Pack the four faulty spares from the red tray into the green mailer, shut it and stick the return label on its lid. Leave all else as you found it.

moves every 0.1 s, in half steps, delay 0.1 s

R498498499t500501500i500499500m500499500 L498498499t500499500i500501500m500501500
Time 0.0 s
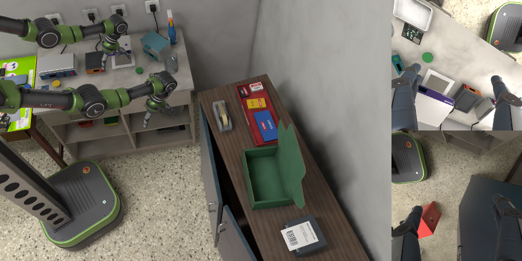C559 R442838468500600500582500557126t500425646i512574647m488574647e389752431 L379838559500600500418500443126t500575645i512426647m488426647e327752522

R507500502505496496500t500509500i500491500m500491500 L502500501499510498500t500491500i500509500m500509500
R523506508512490492500t500512500i500488500m500488500 L512504507498526494500t500488500i500512500m500512500
R534504511522484489500t500511499i500489499m500489499 L520502511497544490500t500489500i500511500m500511500
R540496509527480486500t500510499i500490499m500490499 L521496508497558488500t500489500i500511500m500511500
R537484504530478483500t500501500i500499500m500499500 L519484507497566488500t500489500i500511500m500511500
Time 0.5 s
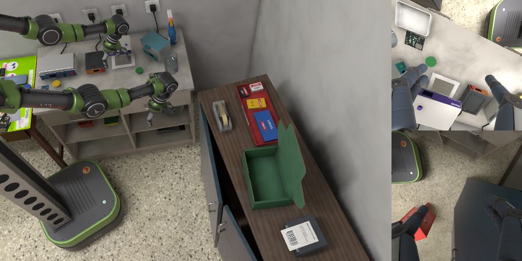C559 R446839470503600507579493561105t500438646i512560647m488560647e390752431 L382839560503600499410502456107t500562646i512439647m488439647e329749523

R533470499531476478500t500510501i500493501m500493501 L513476502495570491500t500489500i500511500m500511500
R525458493531476476500t500505500i500495500m500495500 L511470501495574491500t500497500i500502500m500502500
R520448490531476476500t500508501i500494501m500494501 L510466499496574493500t500487500i500509500m500509500
R515440487531478476500t500518500i500486500m500486500 L510462499498576492500t500498500i500502500m500502500
R512436486529478477500t500504500i500497500m500497500 L510462497498576492500t500488500i500510500m500510500
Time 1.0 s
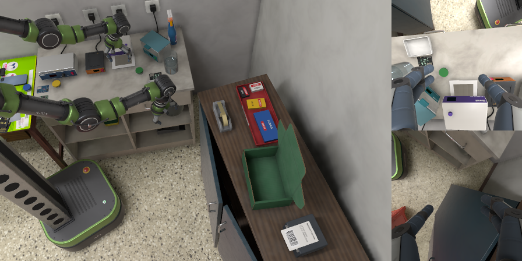C559 R453832470514594530565469569088t500448646i512552647m488552647e383761423 L385835561508599492400508504079t500548646i512452647m488452647e329751521

R510432485528478475500t500495499i500503499m500503499 L510460497498576492500t500503500i500499500m500499500
R509430483526478476500 L508460498498576492500
R508426483526478476500 L508458498500578494500
R507424481524478476500 L505458496502578493500
R505424482524478474500 L507458496502578493500
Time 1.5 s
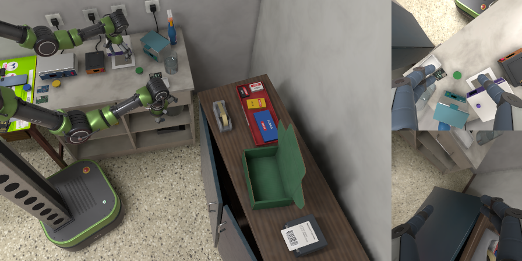C559 R455819467523584549547446569089t500447646i512552647m488552647e374768414 L388827561507599487417513553080t500549646i512452647m488452647e324757515

R504424480524480474500 L507456496502578493500
R503424480524480474500 L507456496503578495500
R505424482523480472500 L507456496505578494500
R503424482523480472500 L505458496505578494500
R505424482523480472500 L505456496507578496500
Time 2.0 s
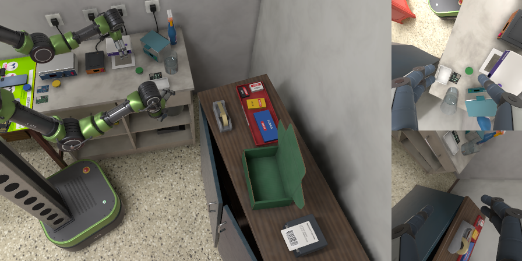C559 R457803464529570566526428565089t500446646i512553646m488553646e368772407 L390818560504599486457515589081t500549646i512452647m488452647e319762511

R503424480521480473500 L505456496507576496500
R503424480521480471500 L507456496509576495500
R501426483521482471500 L507458494509576495500
R503426482521482471500 L507458494511576495500
R503428482521482471500 L505460494512574497500
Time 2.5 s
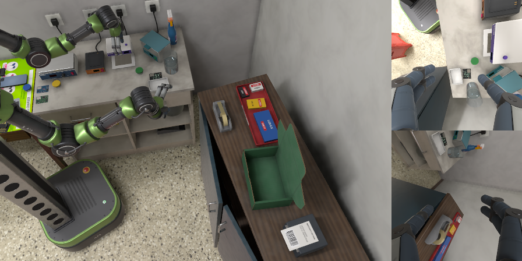C559 R458788461531553579503417555089t500446646i512553646m488553646e364774403 L391810559500599490509510599081t500549646i512452647m488452647e315766507

R501430483519482471500 L505460494513570496500
R502436485517484474500 L503464495512564497500
R502442487514486477500 L503466497512558497500
R501456489511490482500 L501476498510544497500
hold
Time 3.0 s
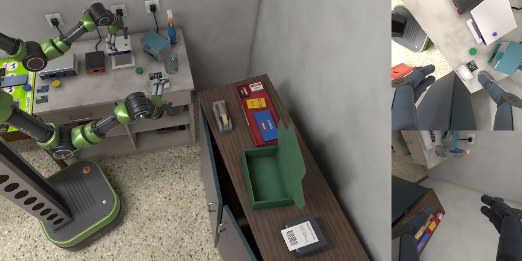C559 R459775458529538588482412544089t500446646i512553646m488553646e363775400 L393803558499600498552502586081t500549646i512452647m488452647e310769505

L500492500
hold
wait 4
L496498499
R496496499 L495498497
L493498498
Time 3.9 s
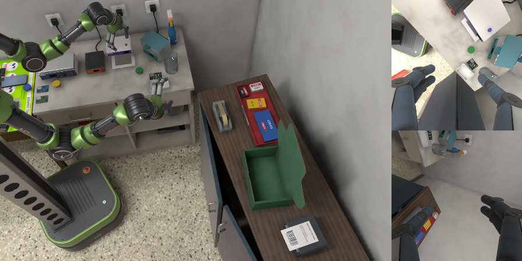C559 R459773457529535589478412542089t500446646i512553646m488553646e362775399 L393802558500600500558500581081t500549646i512452647m488452647e309769505

hold
R496498499
hold
hold
hold
B502499498
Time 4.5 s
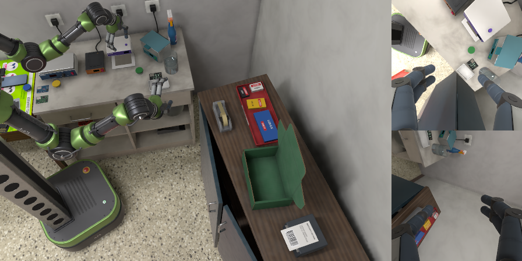C559 R459773457529535589478412542089t500446646i512553646m488553646e362775399 L392802558500600500558500581081t500549646i512452647m488452647e309769504

B506497494
B512495488
B519492483
B525489477
B531487471
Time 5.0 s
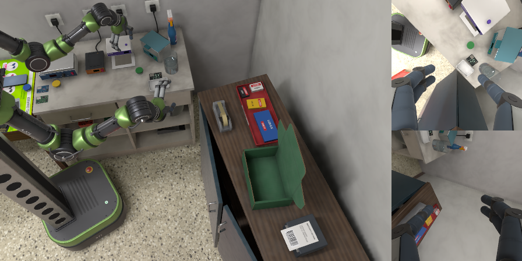C559 R464772453532535588479412543089t500446646i512553646m488553646e367775398 L401801556500600500561500579081t500549646i512452647m488452647e317769505

B536485466
B540482462
B543480459
B547478455
L499498496 B550477452
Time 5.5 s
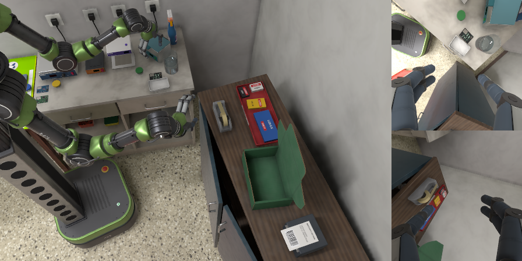C559 R488773433543535583485412545089t500446646i512553646m488553646e384775391 L439802543500600500571500571081t500549646i512452647m488452647e348769504

B552476450
B553476449
B554475448
B555475447
B554475448
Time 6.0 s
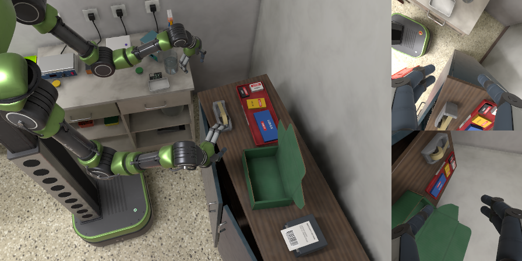C559 R517773398558535573494412547089t500446646i512553646m488553646e406775377 L490802516500600500583500556081t500549646i512452647m488452647e393769494

B552476450
B550476452
B548478454
B544480457
B540482461
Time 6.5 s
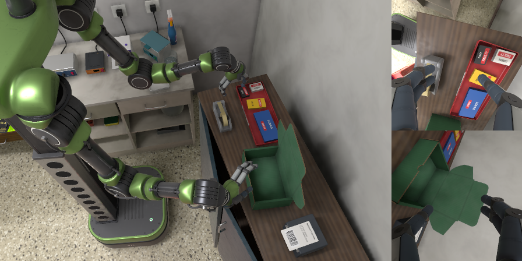C559 R538773359571535561503412547089t500446646i512553646m488553646e425775360 L534802480500600500592500539081t500549646i512452647m488452647e434769477

B536484466
B531487471
B526489476
B520491481
B514494486
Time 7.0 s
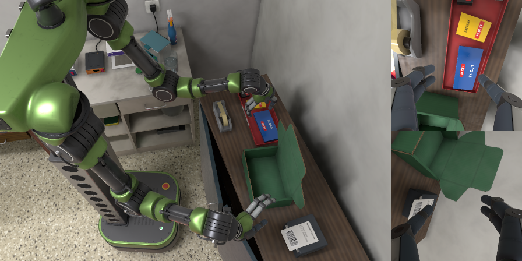C559 R548773332578535552509412546089t500446646i512553646m488553646e436775347 L559802452500600500596500528081t500549646i512452647m488452647e459770462

B507497492
hold
hold
hold
hold
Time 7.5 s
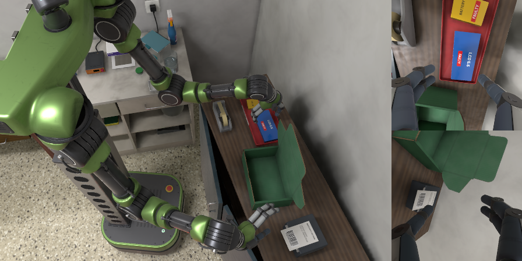C559 R549773326580535549510412546089t500446646i512553646m488553646e437775344 L563802445500600500597500525081t500549646i512452647m488452647e464770458

hold
hold
hold
hold
hold
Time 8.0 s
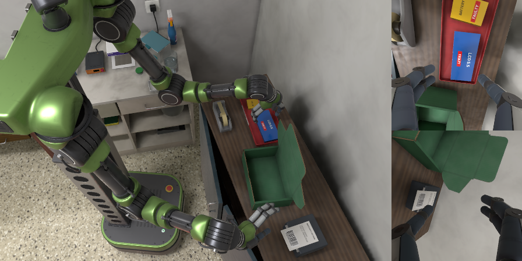C559 R549773326579535549510412546089t500446646i512553646m488553646e438775343 L563802445500600500597500525081t500549646i512452647m488452647e464769458

hold
hold
hold
L509524508
L517548516
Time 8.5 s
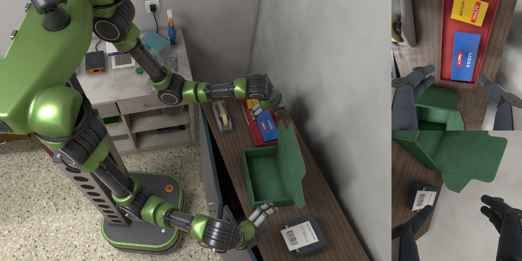C559 R549773326580535549510412546089t500446646i512553646m488553646e438775343 L563802446500600500597500525081t500549646i512452647m488452647e464769458

L521566521500502500500
L520572519
L515576514
L509576510499502498500
L504568505
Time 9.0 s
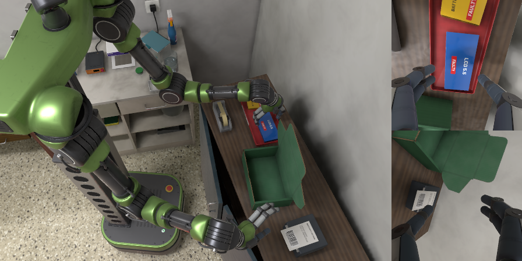C559 R549773326580535549510412546089t500446646i512553646m488553646e438775343 L567814448499600500597501524081t500549646i512452647m488452647e465769459

L499556504
L499542502
L498530501
L498518501
hold
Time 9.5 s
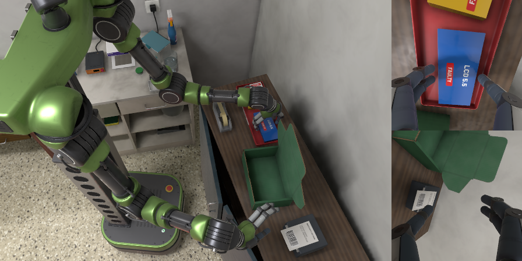C559 R549773326580535549510412546089t500446646i512553646m488553646e438775344 L568825449500600500597500523081t500549646i512452647m488452647e465769460

hold
Lt500501499
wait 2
Lt500496500i500503500m500503500
Lt500494501i500504500m500504500
Li500504500m500504500
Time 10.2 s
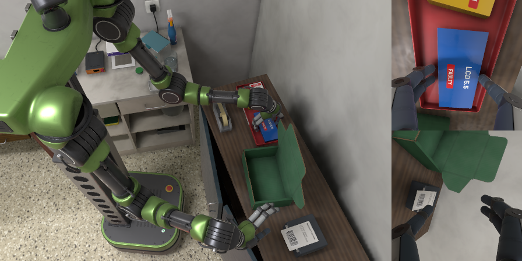C559 R549773326580535549510412546089t500446646i512553646m488553646e438775343 L568826449500600500597500523080t500549645i512452647m488452647e465769460

Lt500501500i500504500m500504500
Li500505500m500505500
Li500500499
Li500498500m500505500
Lm500500499
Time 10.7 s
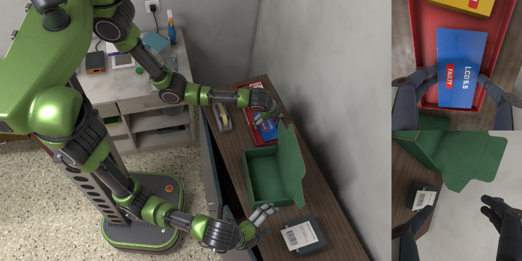C559 R549773326580535549510412546089t500446646i512553646m488553646e438775343 L568826449500600500597500523073t500548646i512457647m488458647e465769460

Lt500495500i500504500m500502500
Lt500490499i500509499m500505499
L498496501t500488499i500511499m500509499
L498486501m500510499
L496472501t500488499i500511499m500512499
L495448497
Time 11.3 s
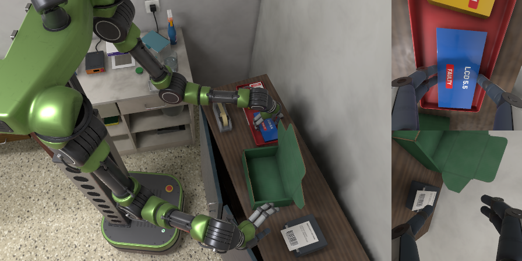C559 R549773326580535549510412546089t500446646i512553646m488553646e438775343 L568826449500600500597500523069t500545645i512459646m488459646e465769460

L488428489498502499500
L464414465494506500500i500509499
L437408437491512498500
L420410405488518495500
L418414385488522493500
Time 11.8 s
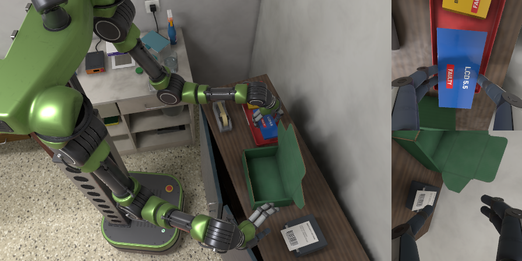C559 R549773326580535549510412546089t500446646i512553646m488553646e438775344 L564813444501600498598500521068t500545645i512460646m488460647e462771459

L433432367492526494500
L456450359497530497500
L484468355504532499500
L502482353506532500500
L518494357509532502500
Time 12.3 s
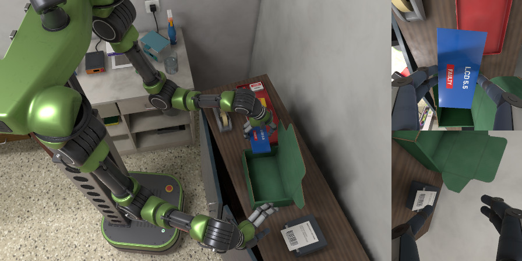C559 R549773326580535549510412546089t500446646i512553646m488553646e438775343 L552800419504600493600497503068t500545645i512460646m488460647e457772453

L525502361509532502500
L531512372507530502500
L533524386505526503500
L526548413503520503500
L517572439501514502500
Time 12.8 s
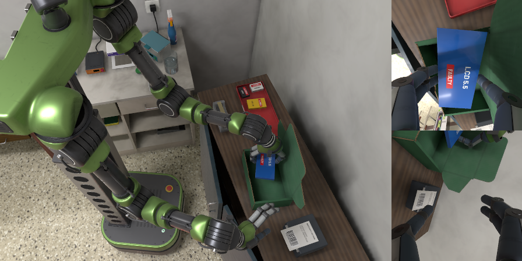C559 R549773326580535549510412546089t500446646i512553646m488553646e438775344 L558801391501600499598499482068t500545645i512460646m488460647e467764440

L507590467
L502596487
L499590498
L499576502
L497556503
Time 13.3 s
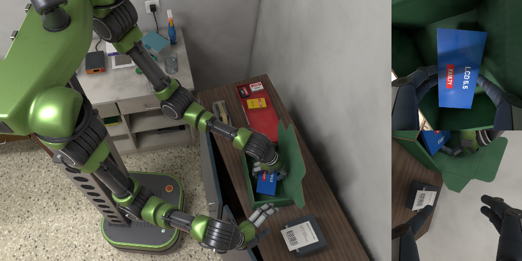C559 R549773326580535549510412546089t500446646i512553646m488553646e438775344 L560818383500600500597500476068t500545645i512460646m488460647e471760435

L497538503
L497522503
hold
hold
hold
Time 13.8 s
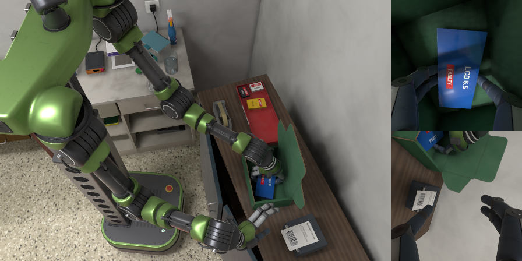C559 R549773326580535549510412546089t500446646i512553646m488553646e438775344 L560826383500600500597500476068t500545645i512460646m488460647e471760435

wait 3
L499496502t500494500i500505500m500505500
L499492502t500501500i500501500m500501500
L499484502t500502500i500498500m500499500
L499472502t500502500i500497500m500497500
L496452501t500503500i500496500m500496500
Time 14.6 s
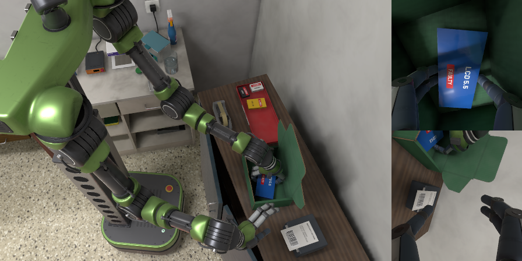C559 R549773326580535549510412546089t500446646i512553646m488553646e438775344 L560825383500600500597500476071t500547645i512459647m488459647e471760435

L497432503t500503500i500495500m500494500
L495414504500496500500t500502500
L491404511502492499500t500499500
L477408534502478499500
L462422561501466502500
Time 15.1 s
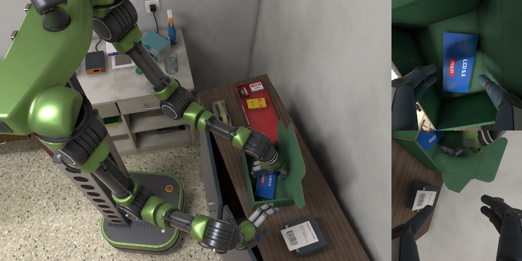C559 R549773326580535549510412546089t500446646i512553646m488553646e438775344 L560812383500600500597500478079t500550645i512453647m488453647e470761436

L457446592499450504500
L461466616500440506500
L470486632498430509500
L482498641499424511500
L490508647499420511500
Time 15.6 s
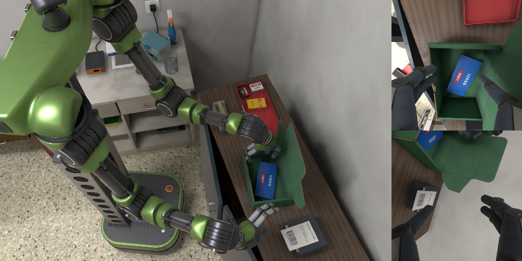C559 R549773326580535549510412546089t500446646i512553646m488553646e438775344 L553802400498600499599502510079t500548645i512453647m488453647e464766442

L497514651498418509500
L504520653500418508500
L509522656502416506500
L513524655504416505500
L515526654503416503500
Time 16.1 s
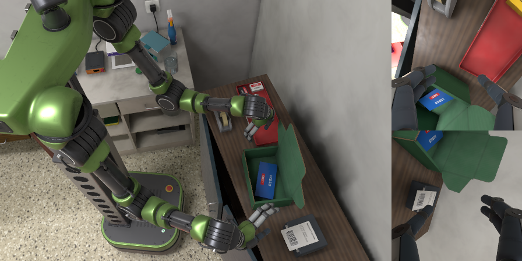C559 R549773326580535549510412546089t500446646i512553646m488553646e438775343 L553805430493600495579508561079t500548645i512453647m488453647e464769451

L516526652504416501500
L517528649508416500500
L518526643510418497500
L516524637511420495500
L514522623511428495500
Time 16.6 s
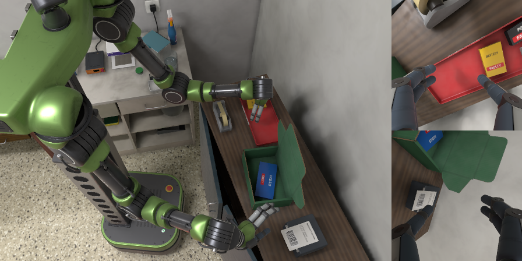C559 R549773326580535549510412546089t500446646i512553646m488553646e438775343 L557810460496600495531507595079t500548645i512453647m488453647e469767459

L511520607511438495500
L507512573507456496500
hold
hold
hold
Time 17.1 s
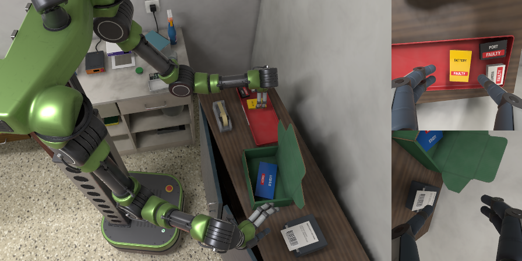C559 R549773326580535549510412546089t500446646i512553646m488553646e438775344 L559814479500600499493501600079t500548645i512453647m488453647e474764465

hold
hold
L499508504t500494500i500505500m500505500
L498516507500498500500
L498522507t500494500i500505500m500505500
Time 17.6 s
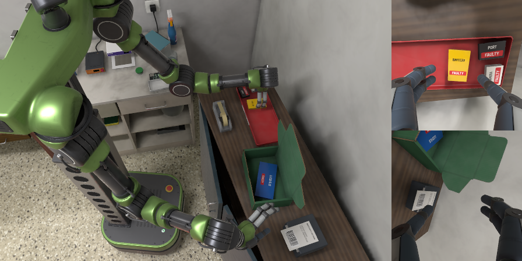C559 R549773326580535549510412546089t500446646i512553646m488553646e438775344 L560814479500600500492500600077t500547645i512454647m488453647e474764465

L498524507500496500500t500499500i500501500m500501500
L497526505t500495500i500503500m500503500
L499526502t500499500
L498532501500498500500t500496500i500503500m500503500
L498536501t500501500i500501500
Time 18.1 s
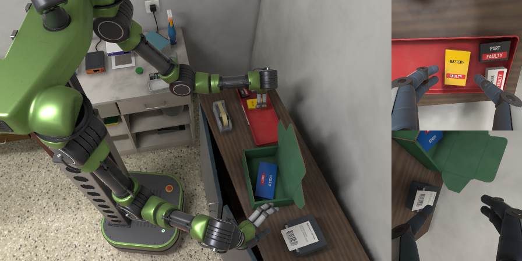C559 R549773326580535549510412546089t500446646i512553646m488553646e438775344 L560819480500600500490500599064t500540645i512459647m488459647e475764465

L496534501
L496528501
L496518501
hold
L498502501
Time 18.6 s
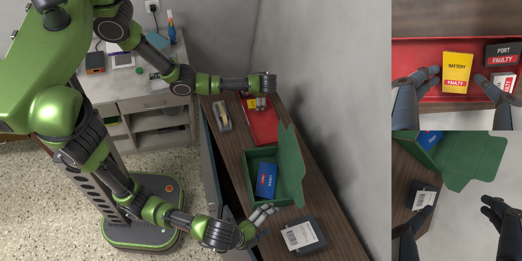C559 R549773326580535549510412546089t500446646i512553646m488553646e438775344 L560826480500600500489500599064t500541645i512460647m488460647e475764465

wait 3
Lt500496500i500504500m500504500
Lt500495500i500505500m500505500
Lt500495500i500505500m500505500
Lt500495500i500505500m500505500
Lt500495500i500505500m500505500
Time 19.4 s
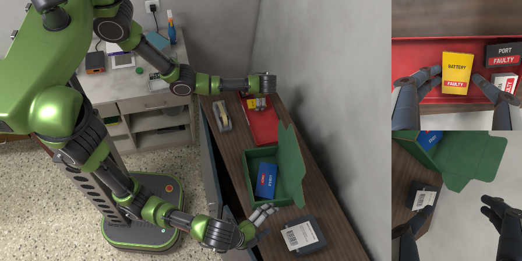C559 R549773326580535549510412546089t500446646i512553646m488553646e438775344 L560826480500600500489500599056t500537645i512464647m488464647e475764465

Lt500495500i500505500m500505500
Lt500501500i500505500m500501500
Lt500497499i500503499m500503499
Lt500492499i500505499m500506499
Lt500487497i500507498m500508498
L498496501t500488498
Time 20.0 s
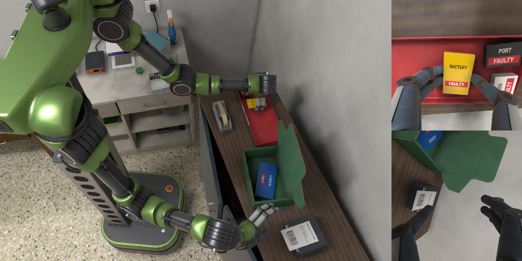C559 R549773326580535549510412546089t500446646i512553646m488553646e438775344 L560826480500600500489500599048t500533645i512468647m488468647e475764465

L498486501i500509499m500509499
L498472499m500509498
L496450495500504500500
L495434485498512501500
L493428456496530501500
